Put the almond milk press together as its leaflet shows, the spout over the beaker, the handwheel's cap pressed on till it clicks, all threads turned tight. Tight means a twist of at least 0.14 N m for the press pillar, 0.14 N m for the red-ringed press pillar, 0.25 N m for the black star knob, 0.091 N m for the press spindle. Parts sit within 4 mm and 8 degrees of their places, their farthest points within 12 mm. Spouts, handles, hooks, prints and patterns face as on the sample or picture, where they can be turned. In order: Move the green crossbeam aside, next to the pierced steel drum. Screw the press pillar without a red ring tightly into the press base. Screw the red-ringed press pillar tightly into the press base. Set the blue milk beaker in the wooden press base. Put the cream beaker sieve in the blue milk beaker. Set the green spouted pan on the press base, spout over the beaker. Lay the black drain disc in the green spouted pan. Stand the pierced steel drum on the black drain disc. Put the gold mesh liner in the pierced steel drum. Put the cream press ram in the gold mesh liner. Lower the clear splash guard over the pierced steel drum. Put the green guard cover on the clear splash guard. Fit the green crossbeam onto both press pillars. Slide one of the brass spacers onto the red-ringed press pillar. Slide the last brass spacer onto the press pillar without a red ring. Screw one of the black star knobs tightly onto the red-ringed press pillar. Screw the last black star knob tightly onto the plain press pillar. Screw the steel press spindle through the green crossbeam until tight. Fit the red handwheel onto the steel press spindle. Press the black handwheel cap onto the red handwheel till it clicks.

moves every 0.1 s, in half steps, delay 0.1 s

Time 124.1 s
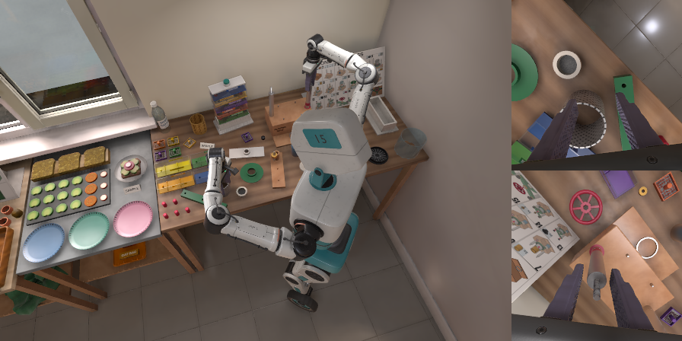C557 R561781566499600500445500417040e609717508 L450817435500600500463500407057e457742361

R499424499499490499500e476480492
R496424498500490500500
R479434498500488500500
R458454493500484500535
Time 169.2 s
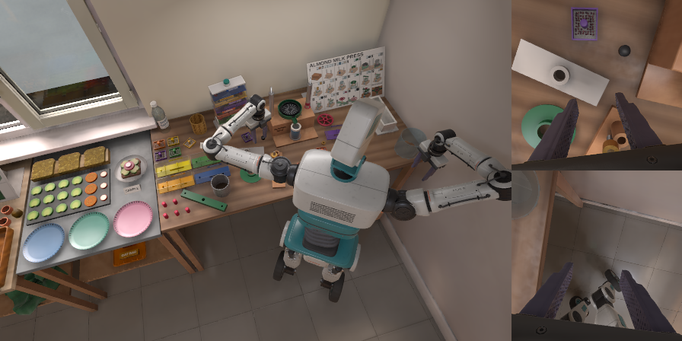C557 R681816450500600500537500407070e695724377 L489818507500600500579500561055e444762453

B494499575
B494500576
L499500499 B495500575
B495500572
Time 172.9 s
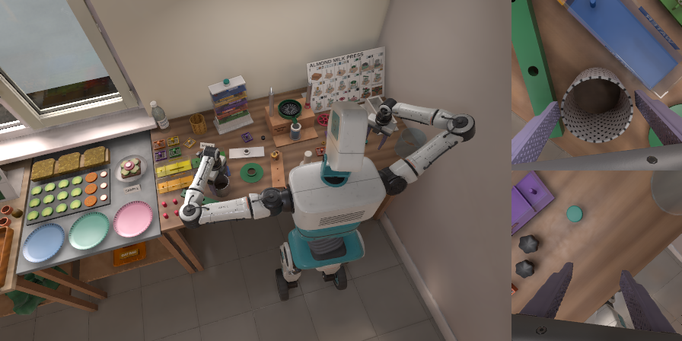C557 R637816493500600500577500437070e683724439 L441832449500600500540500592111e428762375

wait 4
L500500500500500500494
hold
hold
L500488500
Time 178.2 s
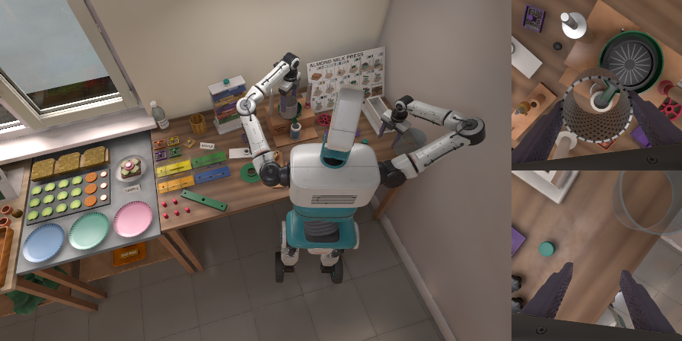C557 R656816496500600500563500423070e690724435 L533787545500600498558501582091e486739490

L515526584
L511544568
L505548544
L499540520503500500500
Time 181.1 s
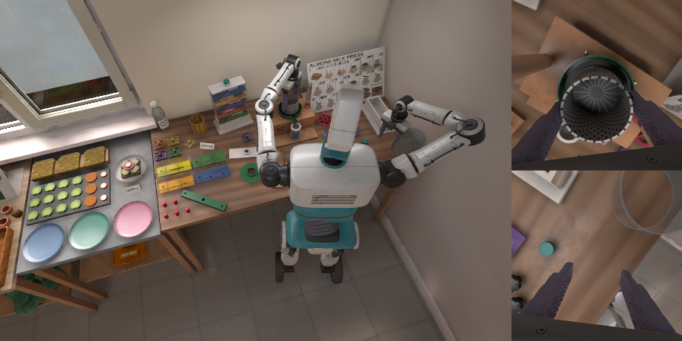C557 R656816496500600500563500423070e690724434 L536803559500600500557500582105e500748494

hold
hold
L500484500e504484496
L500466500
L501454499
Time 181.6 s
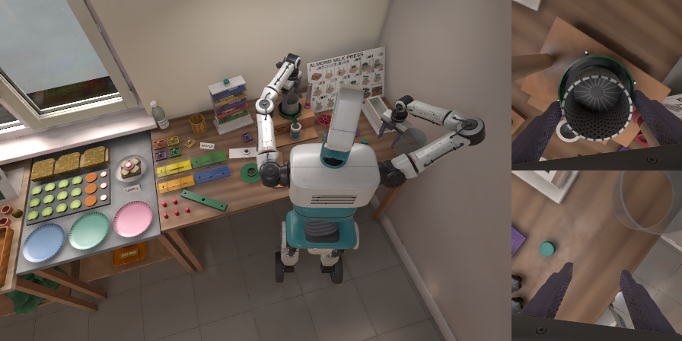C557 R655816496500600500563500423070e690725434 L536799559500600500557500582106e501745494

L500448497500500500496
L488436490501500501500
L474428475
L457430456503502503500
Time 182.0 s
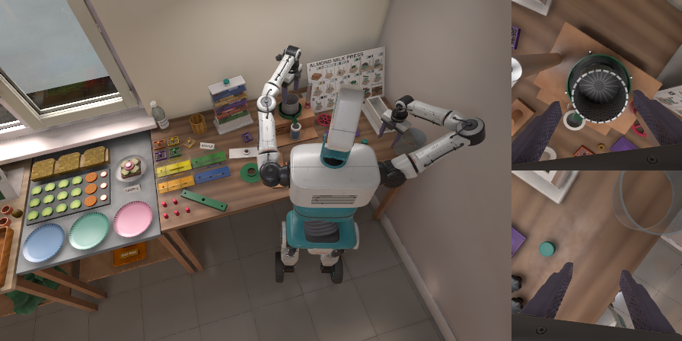C557 R656816496500600500563500423070e690725434 L533786557500600501558500582103e500739492

L442438440503502503500
L435448432503502503500e398462460
L434454428501502504500e407454449
L431460425501502504500e413458444
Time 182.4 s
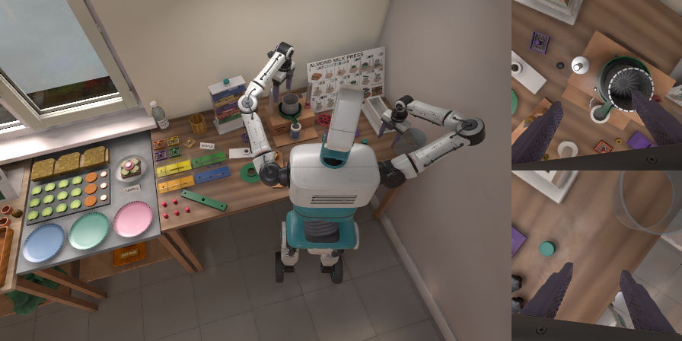C557 R655816496500600500563500423070e690725434 L521775545497600504559498581102e483733487

L428466428501502504500e418464437
L419474433501502504500e423474434
L412480440501502504500e428482433
L406490451503502506500e431492433
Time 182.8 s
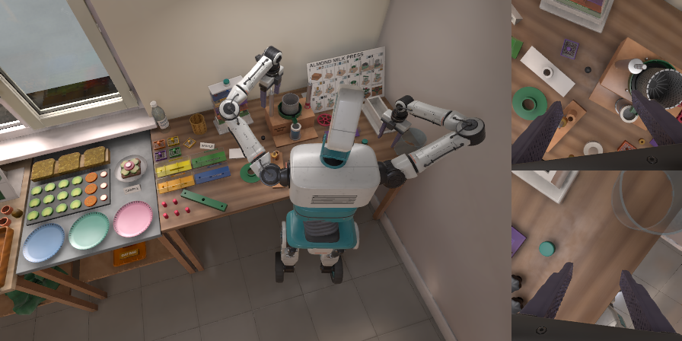C557 R656817496500600500563500423070e690725434 L505768530494600507560498580102e465725473

L400500462503504506500e436506439
L396510473503504506500
L395518483504502507500
L393524493504502507500
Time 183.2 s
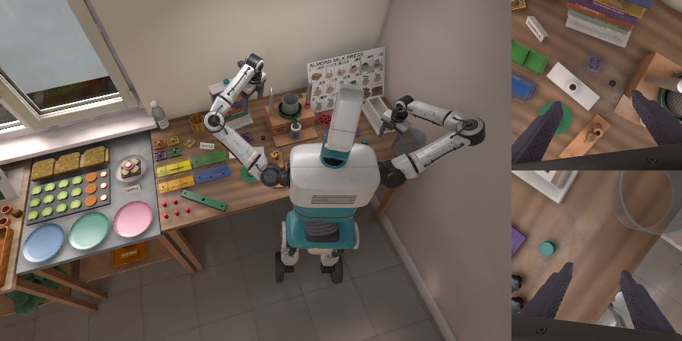C557 R656816496500600500563500423070e691725434 L483768522490599511562498578102e450727460

L395530501504504507500
L398536507504504507500e467532467
L399538511504502507500e472530466
L400536513504502507500e476530471
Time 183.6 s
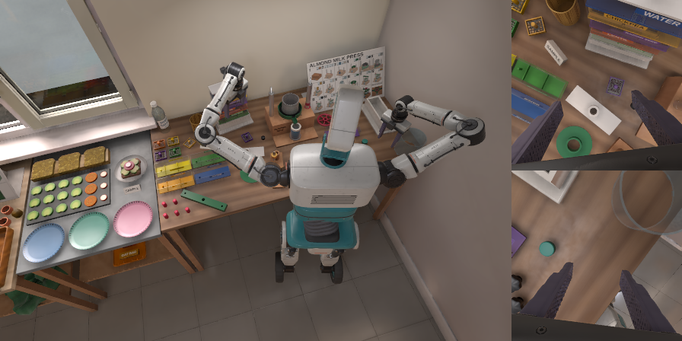C557 R656816496500600500563500423070e690725434 L457776523485598514564498576102e439737449

L400538513505502509500
L399540514505502509500
L400540516505504506500
L402540517505504506500
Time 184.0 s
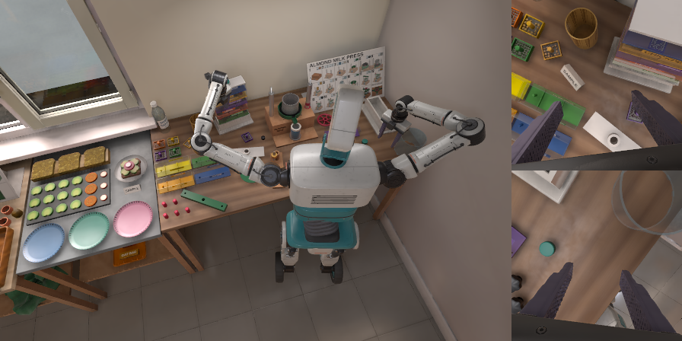C557 R656816496500600500563500423070e690725434 L438784526481597518566499575102e435743446

L401540520507502507500
L403540524505502509500
L405542527504502507500
L411544539505502506500
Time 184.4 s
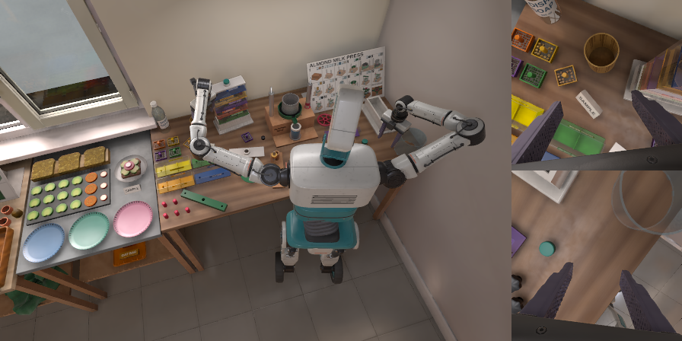C557 R656816496500600500563500423070e690725434 L416793531477595521568500574102e433748444

L420546552505502506500
L445544573504502504500
L471544587e550494593
L489546583503500503500
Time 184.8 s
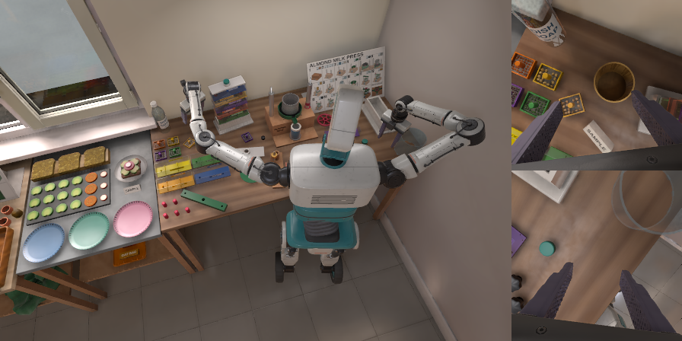C557 R655816496500600500563500423070e690725434 L401803543476594523569500573102e437749453

L498546569
L503544541
L502534517
L501518504
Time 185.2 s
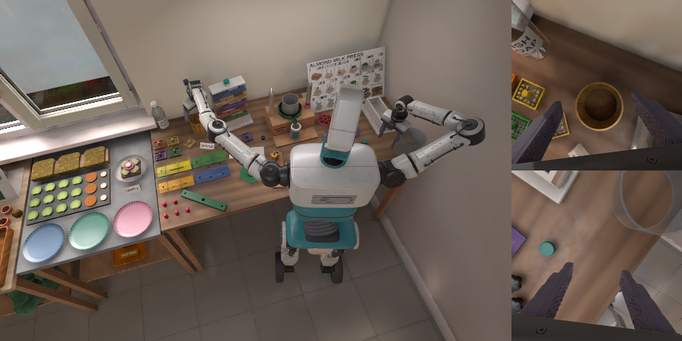C557 R656816497500600500563500423070e690725434 L400813554474594524569500573102e448752469

hold
hold
hold
L500520500
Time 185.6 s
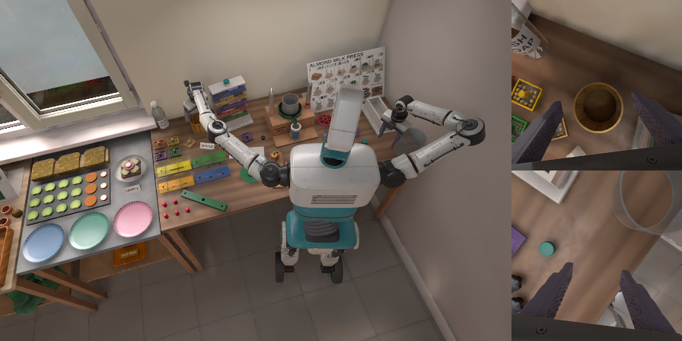C557 R656816496500600500563500423070e690725434 L400814555474594524569500573102e447753469

L501538499
L501542499
L500534500
L501518501
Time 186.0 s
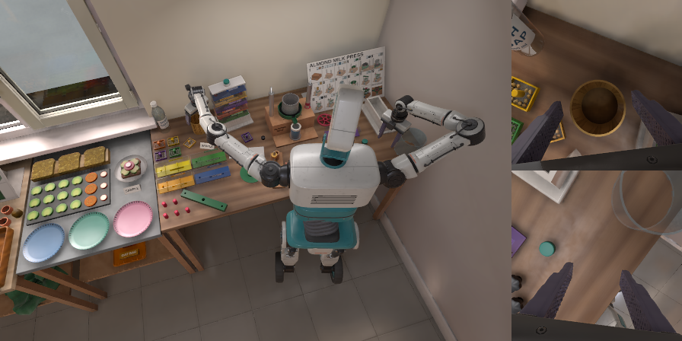C557 R655816496500600500563500423070e690725434 L400822555474593524569500573102e447756469

L500506500
hold
L500500500500500500477
hold
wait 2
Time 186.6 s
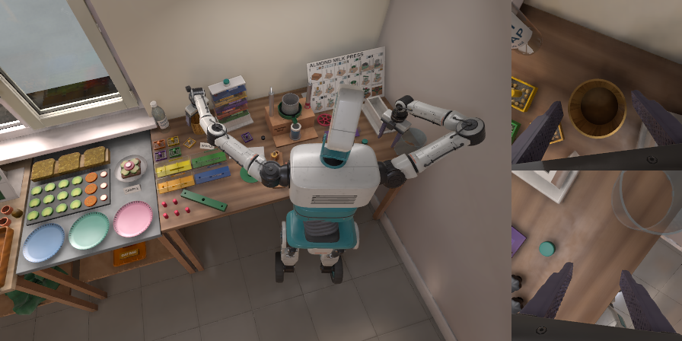C557 R656816496500600500563500423070e690725434 L400823555474593524569500573102e446757469

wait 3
L500500500500500500495
hold
hold
L500488500
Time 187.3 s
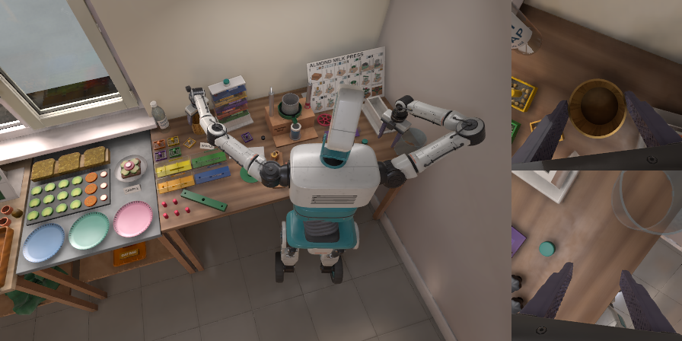C557 R656816496500600500563500423070e690725434 L400823555474594524569500573083e447757469

L500474497
L503448486
L507428466
L511420444499502499500e459460429
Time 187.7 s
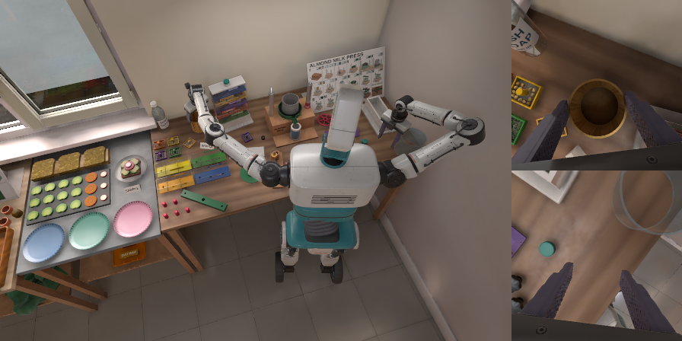C557 R656816497500600500563500423070e690725434 L401815553474593524569500573083e445754467

L520424430499504499500
L544436432499506499500
L568444443497510497500
L588452457496512498500
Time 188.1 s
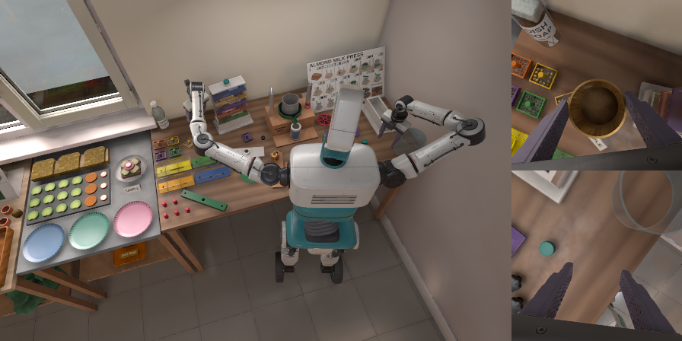C557 R655816496500600500563500423070e690724434 L408799539475593526571500570083e436748450

L599460469496514498500
L604468478497516497500
L607472483497516497500e502486496
L609474489497518497500
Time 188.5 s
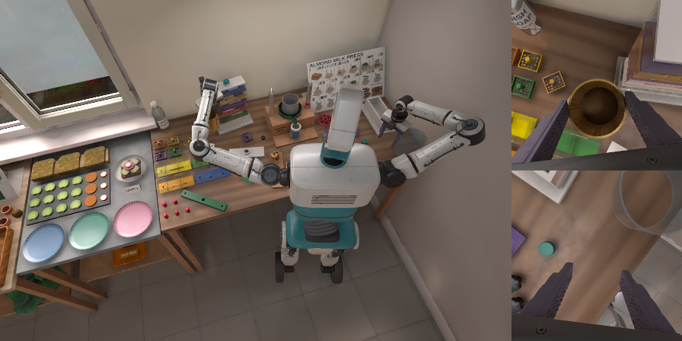C557 R655816496500600500563500423070e690724434 L432790532479594527579500561083e433748442

L612476492497518497500
L612478492499518499500
L611478491499518499500
L609478492499516499500e519470526
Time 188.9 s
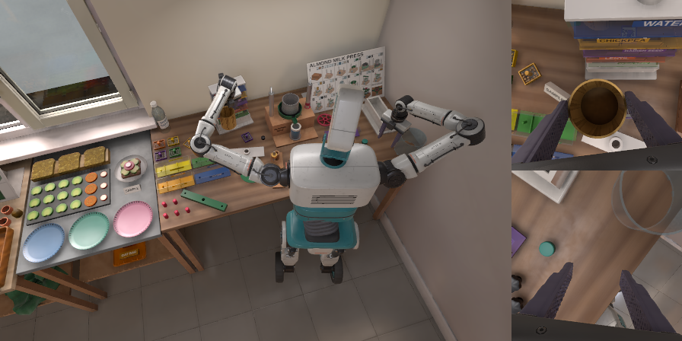C557 R656816496500600500563500423070e690724434 L453785530482594529586500551083e434745445

L609478492499516499500e523464528
L611476493499518499500
L609476492499518499500
L608476493500516497500
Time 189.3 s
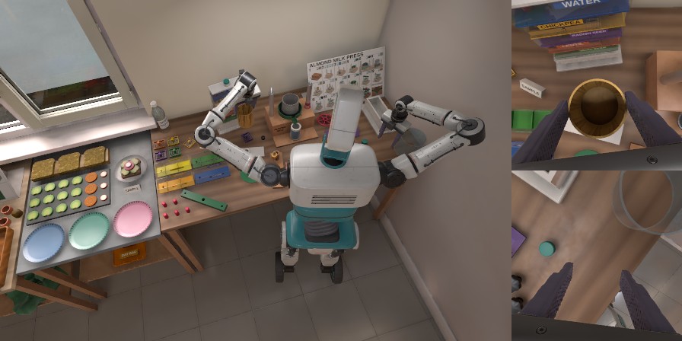C557 R656816496500600500563500423070e690725434 L477780528486594530592501540083e439738451

L608476493501516499500e538462536
L609476492501518499500e544458536
L609476495500518500500e548462537
L609476500501518499500e556464541
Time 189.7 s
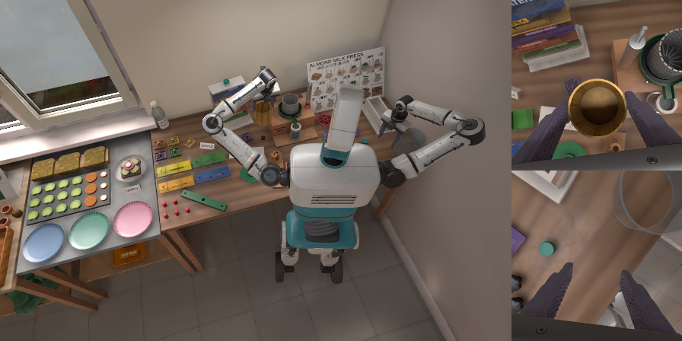C557 R656816496500600500563500423070e690724435 L501775526490594532596500528083e448730459

L607476507501516499500e562466541
L604474519501516499500e569468543
L599476534501516499500e576474544
L584478559501514499500e576484544
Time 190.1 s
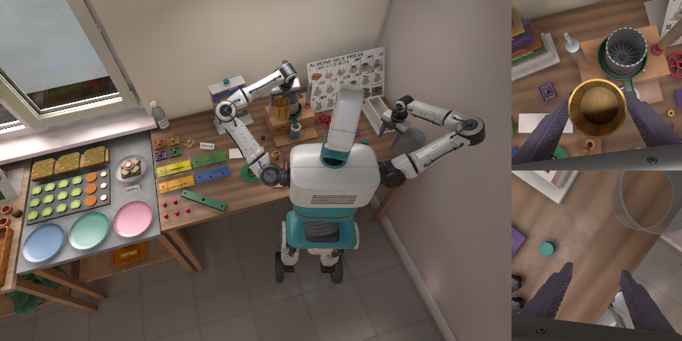C557 R656816496500600500563500423070e690724434 L524769529494594534599500516083e462722469

L562482582503510500500e575494543
L533488598503506500500e566504540
L510496605e559514535
L497506600e551520532
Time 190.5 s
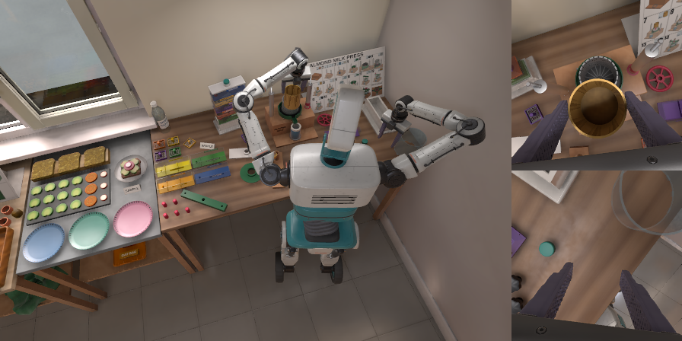C557 R656816496500600500563500423070e690724435 L536766547497594534600500509083e479720478

L495518583e543522526
L495524548
L496526517
L496518501
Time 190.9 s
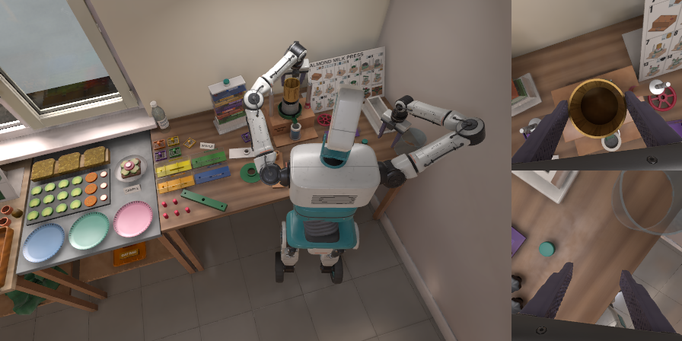C557 R656817496500600500563500423070e690725434 L536770561497594535600500509083e489724484

hold
L499500501500502500500
hold
hold
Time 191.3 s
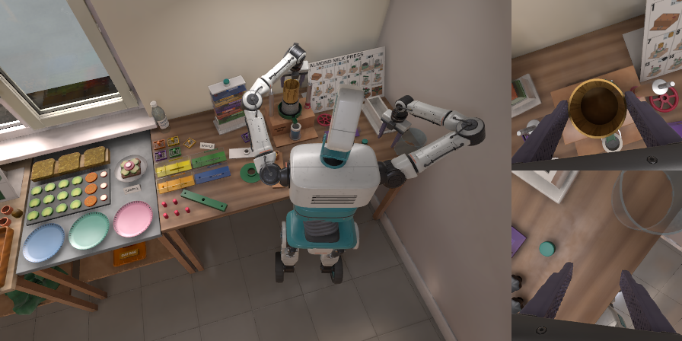C557 R656816496500600500563500423070e690725434 L536772561497594535600500508083e487726484

hold
L500502500
L500504500
L499506499
L497506500
L499508501
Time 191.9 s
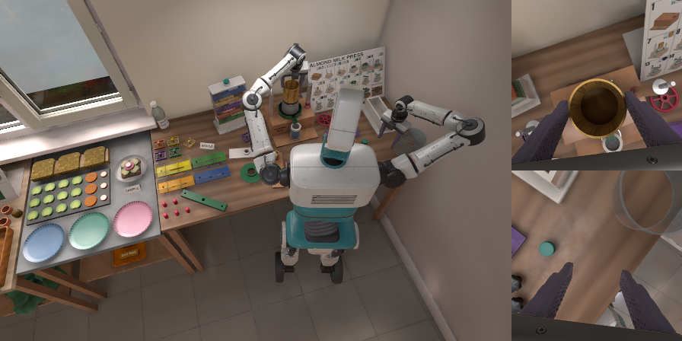C557 R656816496500600500563500423070e690725434 L536773561497594535600500508083e487726484

L500510500
L500510500
L500510500
L501510499
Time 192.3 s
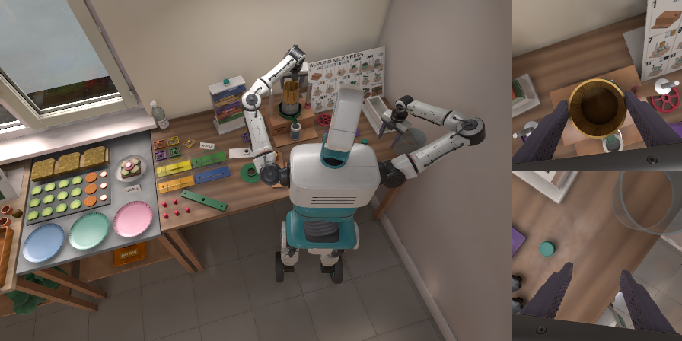C557 R656816496500600500563500423070e690725434 L535774561497594535600500508083e486727485

L501508499
L500504500
hold
hold
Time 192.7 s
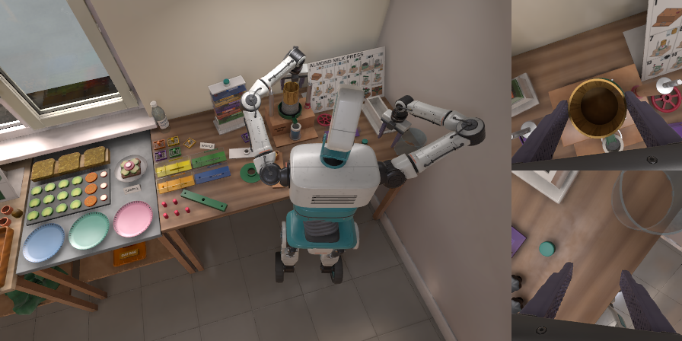C557 R656816496500600500563500423070e690725434 L536776561497594535600500508083e486727485

L500516500
L500534500
L500542500
L500542500e491510502
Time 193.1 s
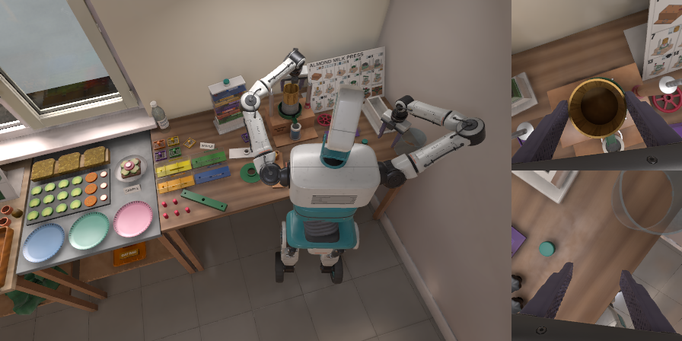C557 R656816496500600500563500423070e690725434 L536780561497594535600500508083e485729485

L500542500
L499540499
L500538500
L500534500
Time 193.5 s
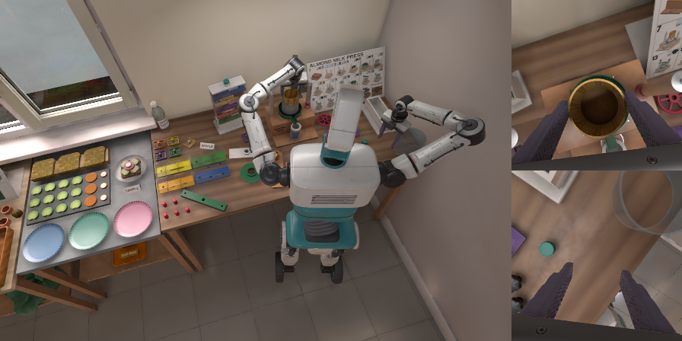C557 R656816496500600500563500423070e690725434 L535789561497594535600500509083e483732486

L500524500
L499514499
hold
hold
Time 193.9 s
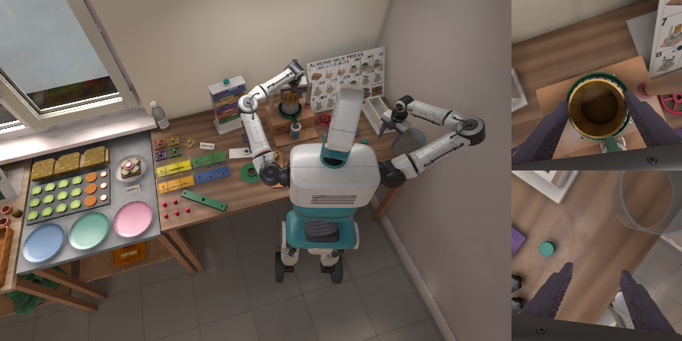C557 R656816496500600500563500423070e690725434 L536794561497593535600500508083e482734487

L499502501500500500511
hold
L500500500
hold
hold
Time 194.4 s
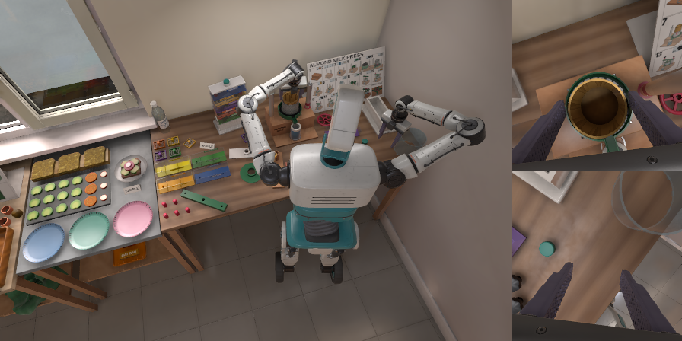C557 R656816496500600500563500423070e690725434 L535794561497594535600500508094e482734487

hold
hold
hold
L500480500
L502460496
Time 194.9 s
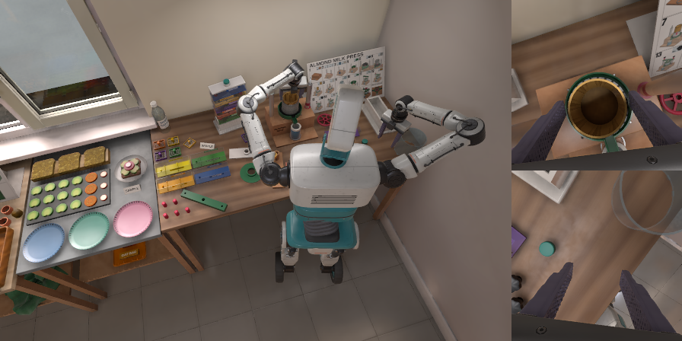C557 R656816496500600500563500423070e690725434 L535794561497594535600500508094e482734487

L507456469496498498500
L514466441492496497500e495470486
L519484417489494497500
L523502400487492498500
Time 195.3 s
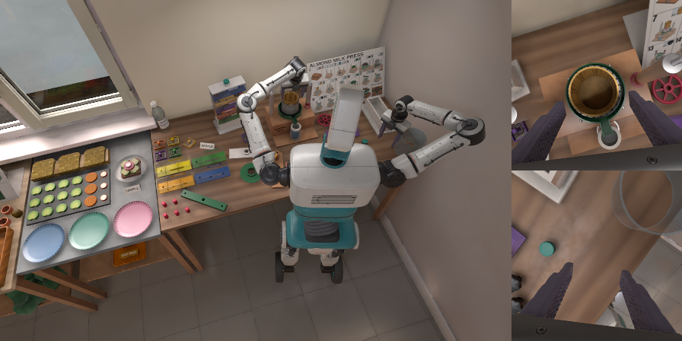C557 R656816496500600500563500423070e690724434 L537785552498595532599499511094e481730485

L524514396486492497500
L524518396485492498500e486490488
L524520396485492498500e491488490
L524522396486494497463e492492491
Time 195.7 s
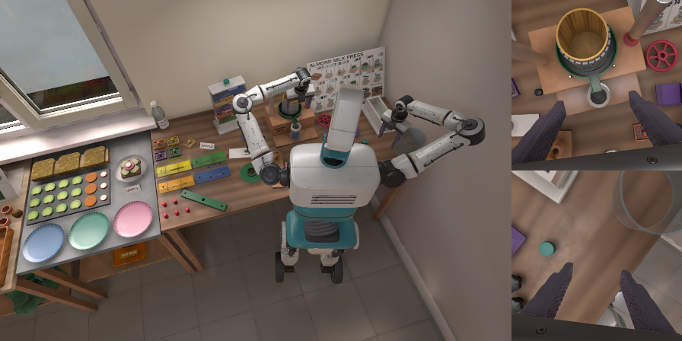C557 R656816496500600500563500423070e690724434 L543789527498598521598498517094e477726481

L524524396486494497500e495496494
L524526396485492498500e499498499
L526526398485492498500e503496500
L526528398485492498500e507496502
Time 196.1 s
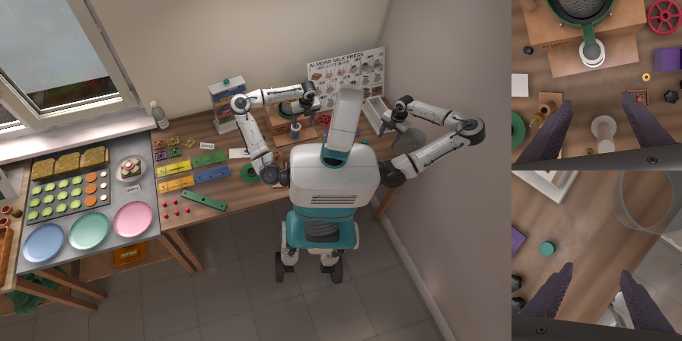C557 R655816496500600500563500423070e690725434 L548793507499599513597498522062e476725480

L524532399485494498500e511498503
L524536405486494497500
L520544422489494497500
L514550441492496500500
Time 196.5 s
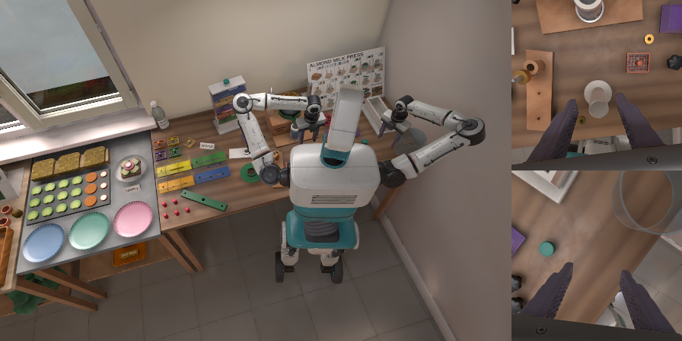C557 R656816496500600500563500423070e690725434 L553801486500600503596499527057e478725481

L507546469494498500500
L502536490
L500520500
Le501498499
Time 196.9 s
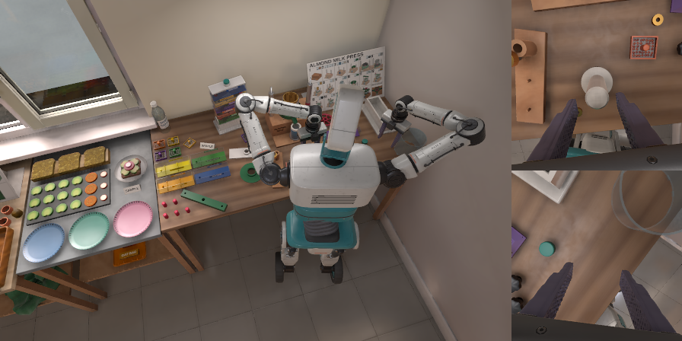C557 R655816496500600500563500423070e690725434 L554810480500600500596500529057e480729484

L501500501
hold
L500504500
L500524500
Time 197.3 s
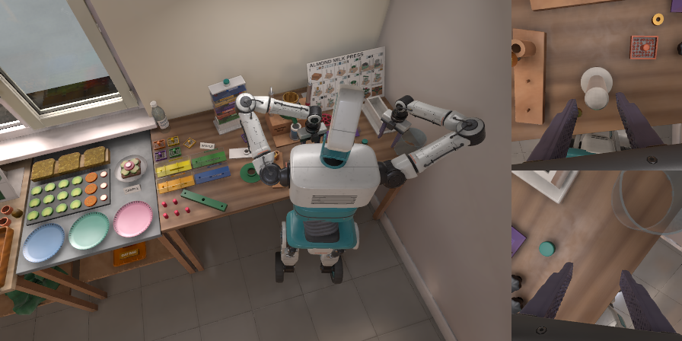C557 R656816496500600500563500423070e690725434 L554810480500600500596500529057e480728483

L500546500
L500552503
L500546500
L500526500
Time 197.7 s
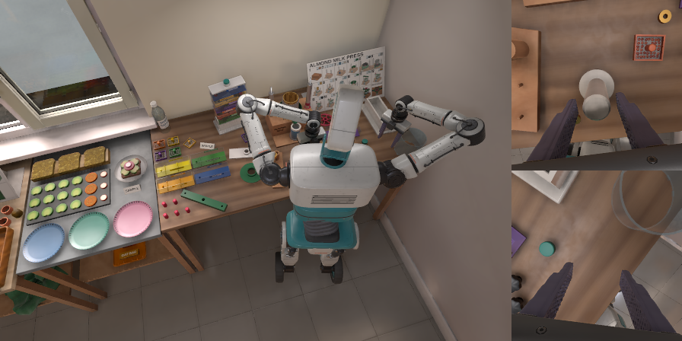C557 R656816496500600500563500423070e690725434 L554819480500600500596500529057e482732486

L500508500e503496500
hold
L500500500500500500476
L500500500
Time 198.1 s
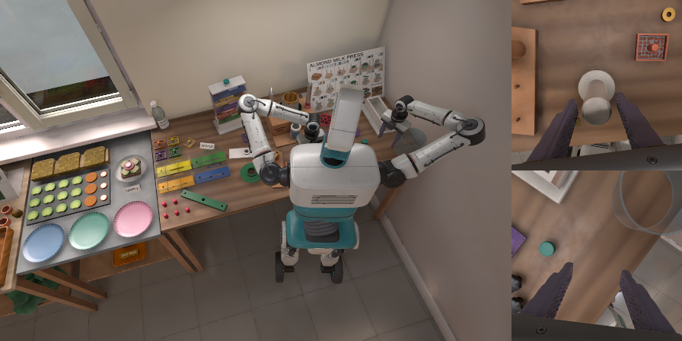C557 R656816496500600500563500423070e690724434 L554822480500600500596500529057e482733486

hold
hold
hold
hold
L500500500500500500493
L500500500500500500504
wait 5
L500488500
